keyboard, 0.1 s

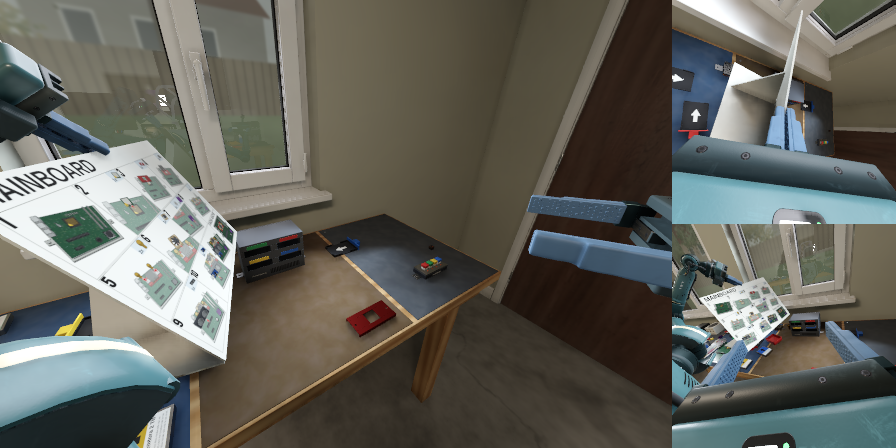R 212 96 205, -79 7 60, 61 1 80, 110. L -372 45 361, 12 65 75, 81 -50 30, 2. Base. Head 29 26. Camera 482, 0 43 90, 100 0 0

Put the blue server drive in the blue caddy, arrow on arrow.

L> x2 B 5 -5 1.3
